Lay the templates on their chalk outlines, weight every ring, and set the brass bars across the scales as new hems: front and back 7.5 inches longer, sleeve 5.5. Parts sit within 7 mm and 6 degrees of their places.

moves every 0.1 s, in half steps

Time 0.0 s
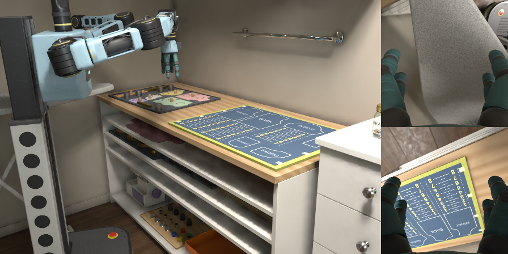C517 R472564640500600500478500598112t519434631i519566631m481566631r481434631e461519565 L354567745500600500522500402111t519566631i519434631m481434631r481566631e418514704

R498498497t500501500i500499500m500499500r500501500 L499498498t500499500i500501500m500501500r500499500
R499502496500502500500t500512500i500488500m500488500r500512500 L497496499499502503500t500488500i500512500m500512500r500488500
R500508493500504500500 L495492503500506507500
R503518486500510500500t500511500i500489500m500489500r500511500 L492486510500514517500t500489500i500511500m500511500r500489500
R507530478500516500500t500510499i500490499m500490499r500510499 L488476518499522527500t500489500i500511500m500511500r500489500
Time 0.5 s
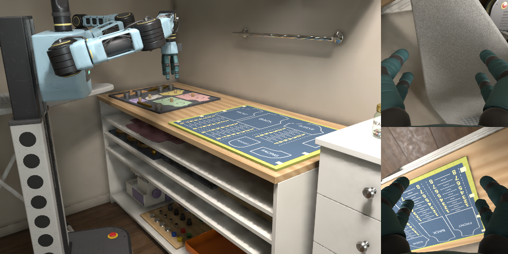C517 R472566639500600500482500598091t519447631i519554632m481554632r481446632e461519564 L353566746494600500517501401091t519553631i519446631m481446631r481554631e419515703

R510540472500520500500t500511500i500490500m500490500r500510500 L486466526498528536500t500489500i500511500m500511500r500489500
R513548469500524500500t500511500i500489500m500489500r500511500 L488460532497534541500t500489500i500511500m500511500r500489500
R512550468500526500500t500512500i500489500m500489500r500511500 L492454537497536546500t500489500i500511500m500511500r500489500
R513550467500528500500t500512500i500489500m500489500r500511500 L495452539496538547500t500489500i500511500m500511500r500489500
R512552465502528499500t500512500i500489500m500489500r500511500 L501450540494538548500t500489500i500511500m500511500r500489500
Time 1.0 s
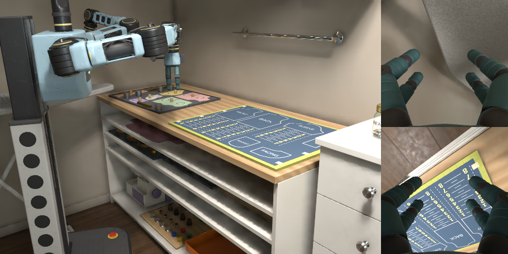C517 R476576633500600500501500600058t519465631i519539631m481539631r481461631e464524558 L351556754463593503491499400058t519536631i519461632m481461632r481539632e424522701

R512550465502526499500t500512500i500489500m500489500r500511500 L505448540494538548500t500488500i500511500m500511500r500489500
R512552465500526500500t500505500i500488500m500488500r500512500e507516471 L512448543494538548500t500488500i500512500m500512500r500488500
R513550467500526500500t500505500i500494500m500494500r500506500 L518446544494538548500t500492500i500512500m500512500r500488500
R513550469500526500500t500503500i500494500m500494500r500506500 L526446545492536549500t500494500i500506500m500506500r500494500
R511546470500526500500t500504499i500495499m500495499r500505499 L530446545492536549500i500506499m500506499r500494499
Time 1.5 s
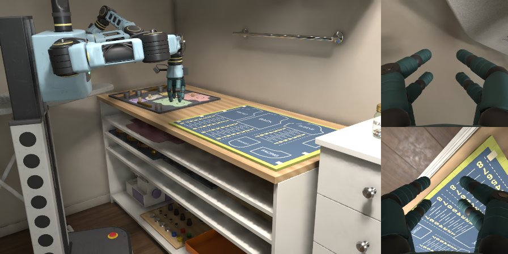C517 R479588626500600500521500598036t519475631i519527632m481527632r481473632e466528551 L354544764434574513466485407031t519522631i519475632m481475632r481525632e428530697

R509538474500520500500t500510497i500486496m500486496r500514496 L538448544492536549500t500495498i500506498m500506498r500494498
R506526481500514500500t500504499i500494498m500494498r500507498 L545450544491538547500t500491497i500513496m500513496r500487496
R503516486500508500500t500499500i500501500m500501500r500499500 L554452543489538548500t500497499i500503499m500503499r500497499
Rt500495502 L561454543489536548500t500496499i500507498m500507498r500493498
L568456543491536550500t500505502i500496502m500496502r500504502
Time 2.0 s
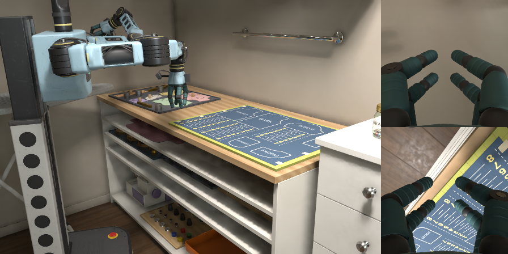C517 R480593623500600500529500596030t519477631i519523630m481523630r481477630e466531547 L365533775417547529451463421015t519516630i519484629m481484629r481516629e430539693

R499498498i500502501m500502501 L574460541489536551500i500496502m500496502
L582464538489536551500
L588468537489536551500
L596474534489534551500e506534477
L602480532489534551500
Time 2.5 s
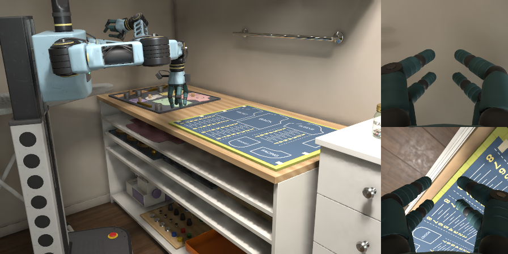C517 R480593623500600500529500596032t519476631i519524631m481524631r481476631e466531548 L384526784415517549452437439024t519521631i519480631m481480631r481520631e431548688

L609486528488534550500
L612492525486534551500
L613500520488534550500
L609506515489532548500
L591508508491526540500
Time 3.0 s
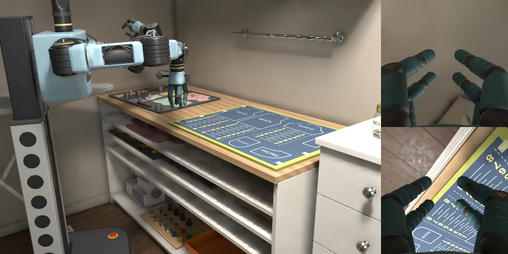C517 R480593623500600500529500596032t519476631i519524631m481524631r481476631e466531548 L410525790428493569467416456024t519521631i519480631m481480631r481520631e432555683

L566508504493518529500
L537504501497512517500
L516502499
hold
hold
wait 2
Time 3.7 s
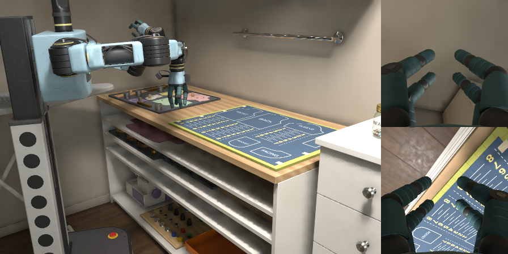C517 R480593623500600500529500596032t519476631i519524631m481524631r481476631e466531548 L417526791434487574473412460024t519521631i519480631m481480631r481520631e431558681

L498496497
R498498497 L497494495
L495494493
hold
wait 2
R498500497
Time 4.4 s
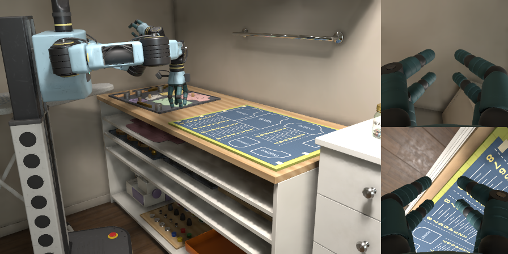C517 R480593623500600500529500596032t519476631i519524631m481524631r481476631e466531547 L416525790434487574473412460024t519521631i519480631m481480631r481520631e431558681

L498492504502500506500
L498478518503504522500
L502454538507510549500e462538543
L514434556508514579500e434558567
L544420564512518613500e402574587
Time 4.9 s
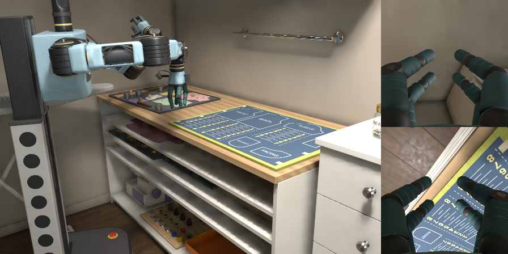C517 R480593622500600500529500596032t519476631i519524631m481524631r481476631e466531547 L418517798445465576500409458024t519521631i519480631m481480631r481520631e426563687

L585426563513520644500e372572597
L633456552513518671500e348562599
L671516538515516688500e333540595
L692596522514520694500e331516586
L681676509508526686500e344496570
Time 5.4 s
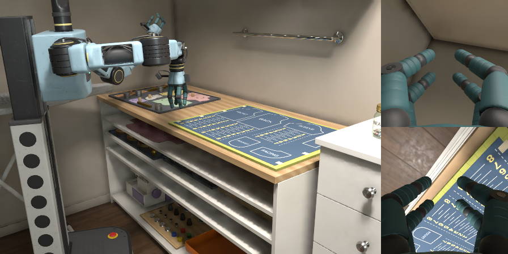C517 R480593623500600500529500596032t519476631i519524631m481524631r481476631e466531547 L452517808529438573580475446025t519521631i519480631m481480631r481520631e396575707

L640726499500526667500e366480555
L584728496496522639500e394470543
L537686494495516603500e424468530
L509618496495510564500
L499556496
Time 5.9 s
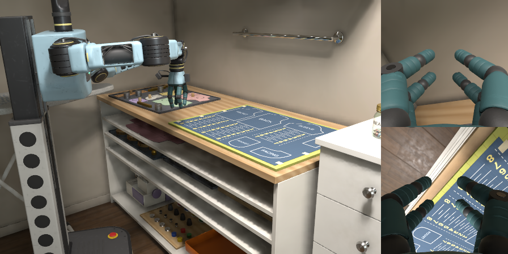C517 R480593623500600500529500596032t519476631i519524631m481524631r481476631e466531547 L468558808573485567566539436025t519521631i519480631m481480631r481520631e375571716

hold
hold
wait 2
L499498496
L510504490499502506500
L532518480497506517500
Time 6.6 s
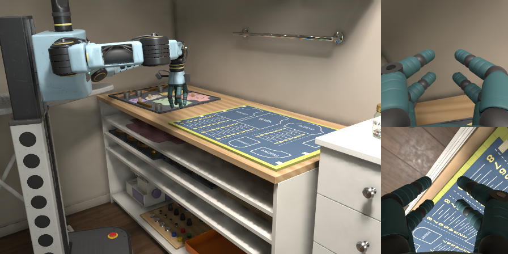C517 R480593623500600500529500596032t519476631i519524631m481524631r481476631e466531547 L469559808574488566565540435025t519521631i519480631m481480631r481520631e374570716

L562534463498512533500
L589552442499520549500e536480507
L604568419501528565500e544474508
L609580397504538580500e551466511
L596586381508548594500e552456513
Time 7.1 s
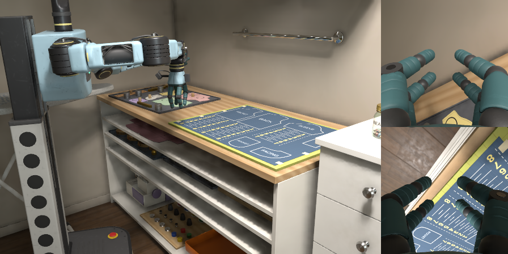C517 R480593623500600500529500596032t519476631i519524631m481524631r481476631e466531547 L488572795582518554535559427025t519521631i519480631m481480631r481520631e382566717

L571588374514558602500e553446514
L537584373517566607500e552442513
L497574383520572610500e551436511
L458560400517574610500e547434509
L425540423515574606500e541432506
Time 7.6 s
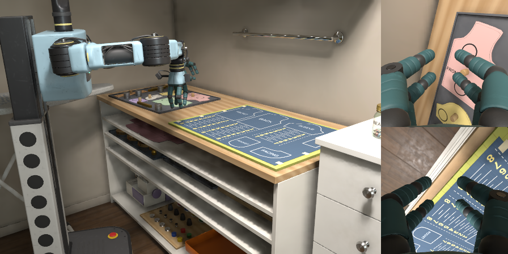C517 R480593622500600500529500596032t519476631i519524631m481524631r481476631e466531547 L495592769563573525450563441025t519521631i519480631m481480631r481520631e392554720

L402520441507568599500e537438504
L390502459503562590500e528442502
L389490472497552577500e521446503
L398482482494542565500e516456499
L416478487492532549500e514468500
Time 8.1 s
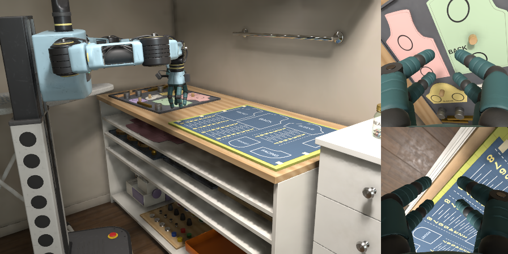C517 R480593622500600500529500596032t519476631i519524631m481524631r481476631e466531547 L472595760514599510404516476025t519521631i519480631m481480631r481520631e395542722

L440480490492520534500e512480497
L467488494495512521500e514486495
L485494496
hold
hold
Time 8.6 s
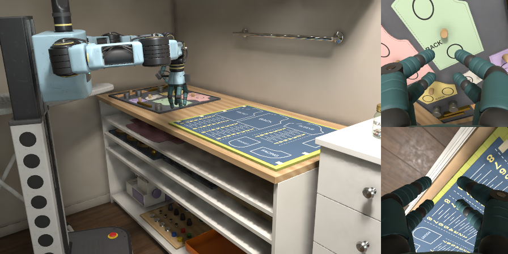C517 R480593623500600500529500596032t519476631i519524631m481524631r481476631e466531547 L465592759499600506401500486025t519521631i519480631m481480631r481520631e396539721

hold
L496500498
R499510498e499512503 L496510498e503514498
R499528498e499528503 L498526497e503530498
R499544498e499546503 L498542497e503548498
R499552498e501554502 L501550497e503554498
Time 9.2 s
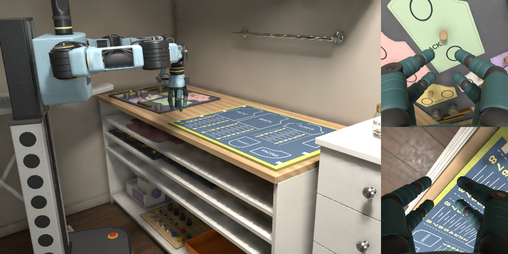C517 R480597623500600500529500596032t519476631i519524631m481524631r481476631e466535547 L464597759499600506401500486025t519521631i519480631m481480631r481520631e396543721

R499546498e500552500 L499546498e503552498
R498534497e500538500 L498532497e503536498
hold
L498502497
hold
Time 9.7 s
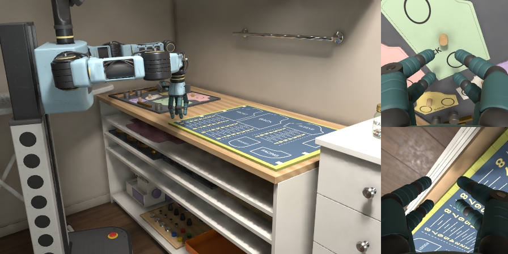C517 R480604622500600500529500596032t519476631i519524631m481524631r481476631e466542547 L464603759499600506401500485025t519521631i519480631m481480631r481520631e396550722

hold
L501528497
L502556499
L500572500
R499498498 L500568500t500494500i500505500m500505500r500495500
